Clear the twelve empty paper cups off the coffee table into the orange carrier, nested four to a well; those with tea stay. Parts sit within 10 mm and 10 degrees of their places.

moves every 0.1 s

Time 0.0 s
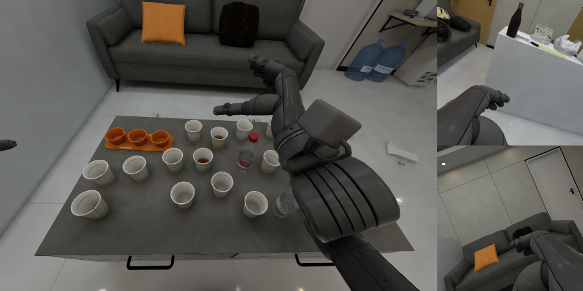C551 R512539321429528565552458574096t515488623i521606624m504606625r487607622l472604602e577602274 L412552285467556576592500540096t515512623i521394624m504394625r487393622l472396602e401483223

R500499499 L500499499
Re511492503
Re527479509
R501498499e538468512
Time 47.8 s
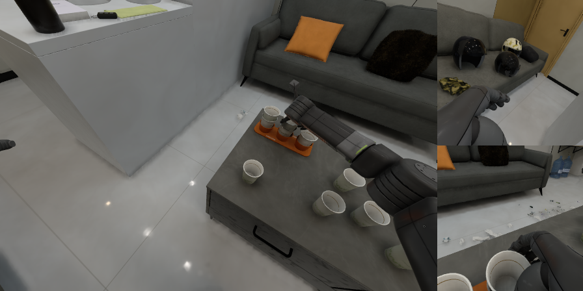C551 R591616389490586551598500520069t515505625i521590626m504589626r488586621l472588609e599566285 L412552285467556576592500540096t515512623i521394624m504394625r487393622l472396602e401483222

hold
hold
R500491499
R499482498
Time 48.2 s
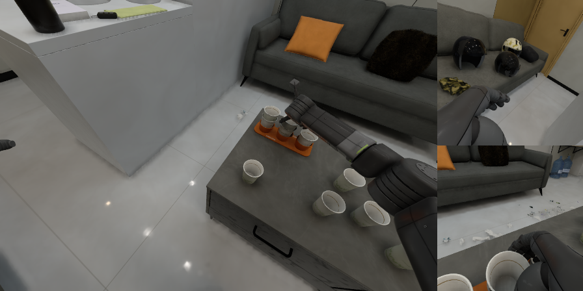C551 R591614389490586551598500520077t515500625i521593626m504593626r488593621l472594607e599566285 L412552285467556576592500540096t515512623i521394624m504394625r487393622l472396602e401483222

R494473492500499500500
R488471484500498500500t500497500i500504500m500503500r500503500l500503499
R477478472499497499500t500496500m500504500r500504500l500504498e516492491
R469488462499495499500r500504500e518495489
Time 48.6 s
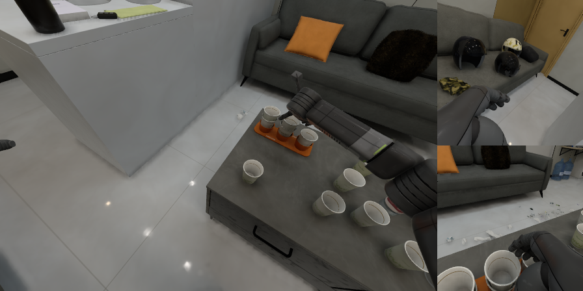C551 R585605381489586550597499523084t515497625i521596626m504596626r488597621l472596607e604562283 L412552285467556576592500540096t515512623i521394624m504394625r487393622l472396602e401483222

R464497456499493500500i500501500l500502499e517500488
R463501455498492500500e513503489
R463504455498492500500e509504491
R462506455498492499500e506505493
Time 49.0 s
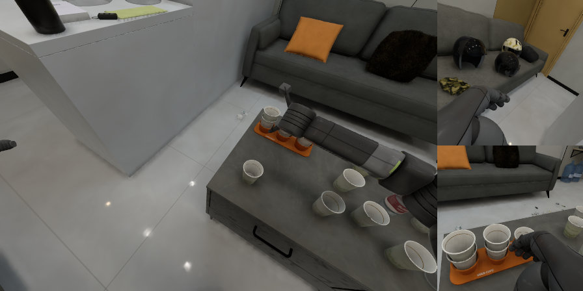C551 R571606365484586548595500532086t515496625i521597626m504597626r488598621l472596607e610563278 L412552285467556576592500540096t515512623i521394624m504394625r487393622l472396602e401483222

R463508455498492499500e504506495
R462509455498491500500e501507497
R463510455498492500500e498509499
R464510457498492500500e495510502
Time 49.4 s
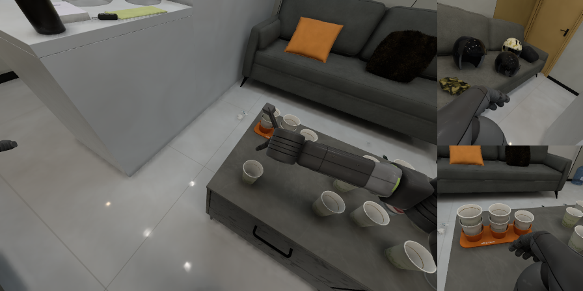C551 R555610345480588544590499543086t515496625i521597626m504597626r488598621l472596607e611565277 L412552285467556576592500540096t515512623i521394624m504394625r487393622l472396602e401483223

R466511460498493500500e492511504
R471511466499495500500e490511505
R478511473
R484511480499498500500
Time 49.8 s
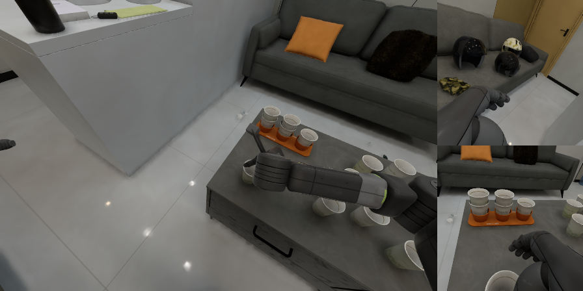C551 R544615332477588541587500549086t515496625i521597626m504597626r488598621l472596607e608569278 L412552285467556576592500540096t515512623i521394624m504394625r487393622l472396602e401483222

R491506489
hold
hold
hold
R500506500501500500500
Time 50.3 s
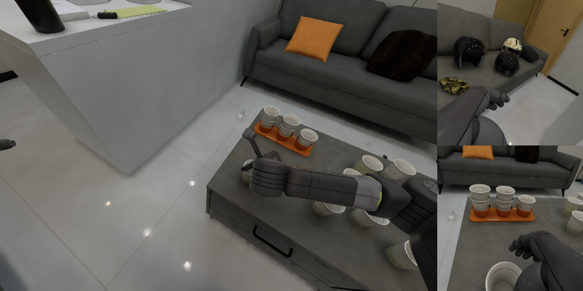C551 R542616330477588540587500550086t515496625i521597626m504597626r488598621l472596607e607571278 L412552285467556576592500540096t515512623i521394624m504394625r487393622l472396602e401483222

R501513500
R500520499
R501521500t500502500i500498500m500498500r500497500l500497501
R500519499t500507500i500492500m500492500r500491500l500492503
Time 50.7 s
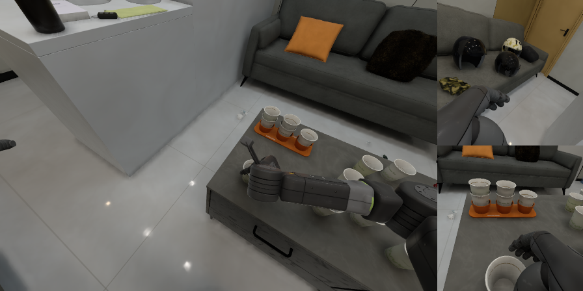C551 R542623330477588541587500550085t515497625i521597626m504596626r488597621l473595607e606574277 L412552285467556576592500540096t515512623i521394624m504394625r487393622l472396602e401483222

R500515499t500511500i500489500m500489500r500487500l500492502e497504500
R500508499t500510500i500489500m500489500r500489500l500495500
Rt500508500i500496500m500495500r500495500
Rt500503500i500496500m500496500r500497500
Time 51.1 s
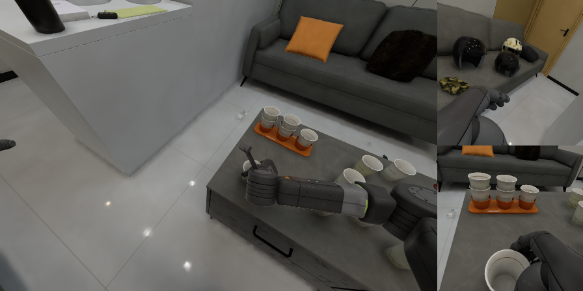C551 R542628330477588541587500550063t515507625i521585626m504585626r488584621l473584610e606575277 L412552285467556576592500540096t515512623i521394624m504394625r487393622l472396602e401483222

Rt500501500i500499500m500499500r500496500l499498500
hold
Rt500502500i500499500m500499500r500496500l500496500
hold
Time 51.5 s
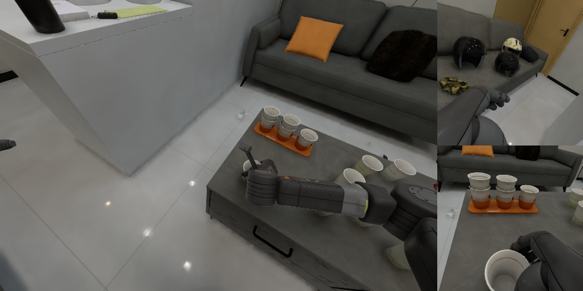C551 R543628330477588541587500550062t515507625i521584626m504585626r488579621l472581609e606575277 L412552285467556576592500540096t515512623i521394624m504394625r487393622l472396602e401483222

R502495501
R505488503m500498499
R513481508500501500500t500502500
R524477515500502500500i500498500
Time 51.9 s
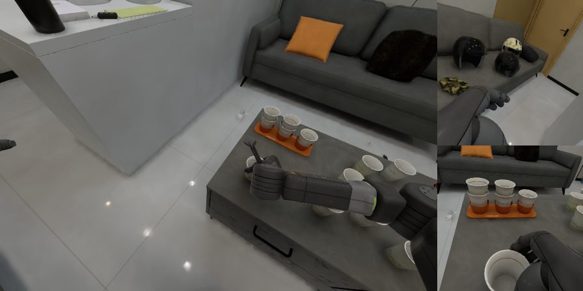C551 R546623333477588541587500549062t515507625i521584626m504584625r488579621l473581609e608573276 L412552285467556576592500540096t515512623i521394624m504394625r487393622l472396602e401483222

R535476522500503500500
R542475526500503500500t500503500e521479489
R545476528500504500500e520479489
R547476530500505500500e517481489
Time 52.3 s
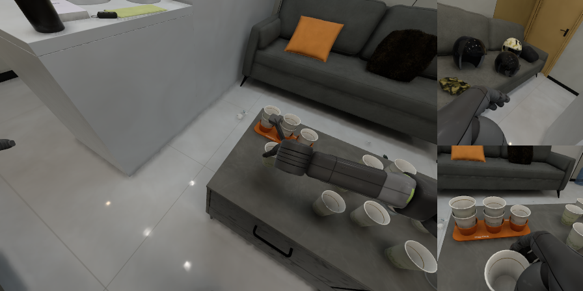C551 R563613344479588542590500544061t515508625i521583626m504584625r488579621l473581609e616565272 L412551285467556576592500540096t515512623i521394624m504394625r487393622l472396602e401483222

R547477530500505500500e513485490
R547477530501505500500e510487492
R547479530500505500500e507489495
R547481530500505500500e504491498
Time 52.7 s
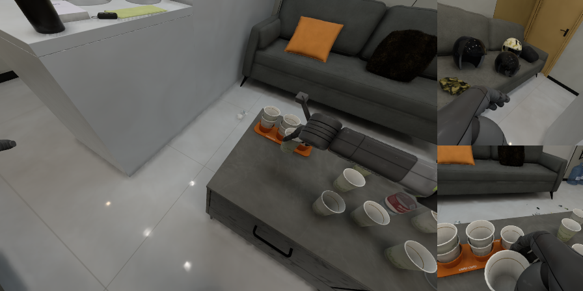C551 R582605357482588543592501538061t515508625i521583626m504584625r488579621l473581609e621560268 L412552285467556576592500540096t515512623i521394624m504394625r487393622l472396602e401483222

R549481531500505499500e501492500
R548483530501505499500e499494503
R546485530501505500500e496495505
R542490527500504500500
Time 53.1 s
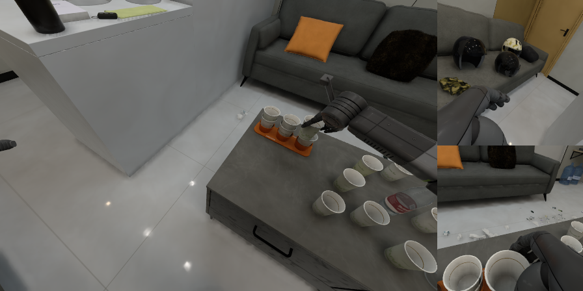C551 R602599370485588544595501532060t515508625i521583626m504584625r488579621l473581609e621557269 L412552285467556576592500540096t515512623i521394624m504394625r487393622l472396602e401483222

R533495522
R525503515501502499500
R514506509
R505503503
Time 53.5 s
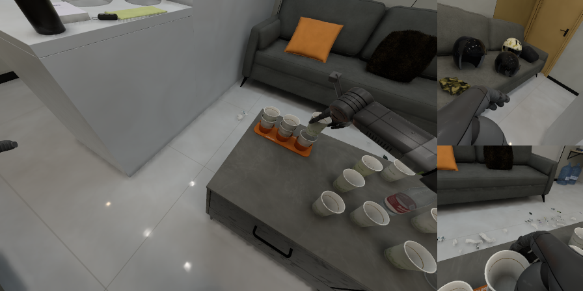C551 R611601376486588545595500530060t515508625i521583626m504584625r488579621l473581609e619557271 L412552285467556576592500540096t515512623i521394624m504394625r487393622l472396602e401483223

R501499500500500500500
hold
Rt499503500r500499500l500499500
hold
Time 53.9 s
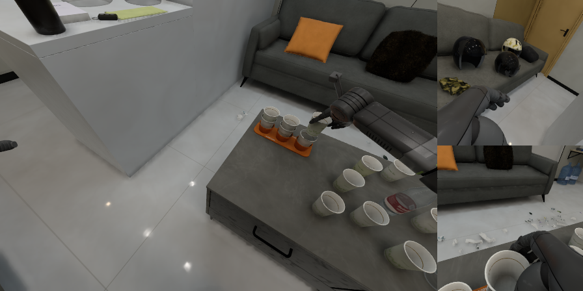C551 R612601376486588545595500530060t515508625i521583626m504584625r488578621l473580609e619557271 L412552285467556576592500540096t515512623i521394624m504394625r487393622l472396602e401483223

Ri500498500
R498499499m501498501
hold
Rm500498500r500499500
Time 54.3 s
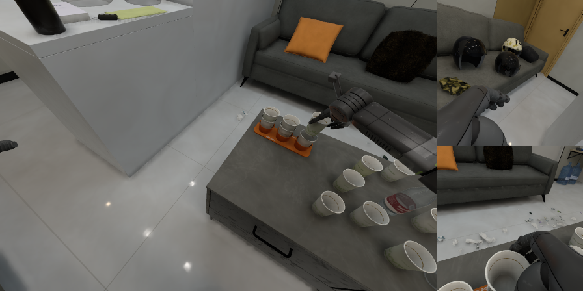C551 R611601376486588545595500530059t514508625i521583626m504583626r488578621l473580609e619558271 L412552285467556576592500540096t515512623i521394624m504394625r487393622l472396602e401483223

R499498499
hold
hold
R500504499
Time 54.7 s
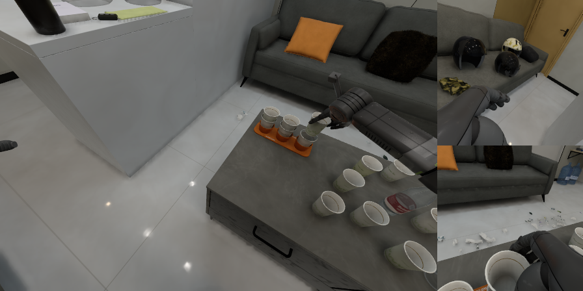C551 R611601376486588545595500530059t514508625i521582626m504583626r488577621l473580609e619558271 L412552285467556576592500540096t515512623i521394624m504394625r487393622l472396602e401483223

R500511500
R500518500
R499520500
R499521499
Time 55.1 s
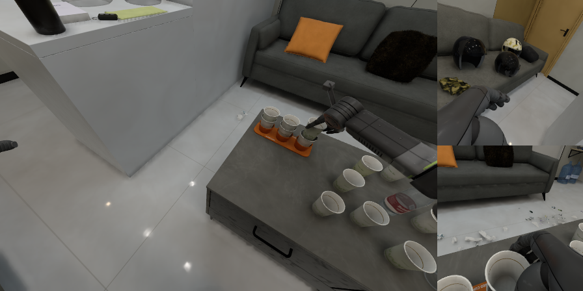C551 R611608376486588544595500530059t514508625i521582626m504583626r488577621l473580609e618560271 L412552285467556576592500540096t515512623i521394624m504394625r487393622l472396602e401483223

R499519499t501503500l500499500
R499516498e498504502
R500512499t501502500
R500507499t500501500i500499500m500499500
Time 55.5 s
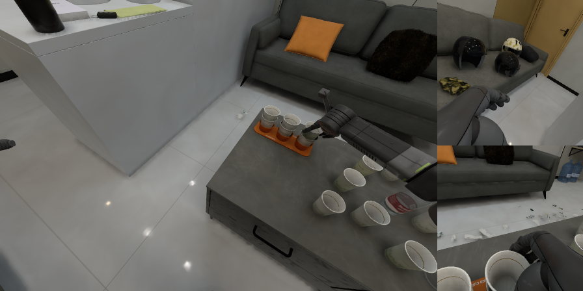C551 R611615376486588545595500530059t515509625i521582626m504583626r488577621l473579609e618562271 L412551285467556576592500540096t515512623i521394624m504394625r487393622l472396602e401483222

Rt499499500i500501500m500501500r500501500l500501500
R500500499t499498500i500502500m500502500r500502500l500502500
R500499499t499498500i500503500m500503500r500503500l500503500
Rt500497500i500503500m500503500r500503500l500504500
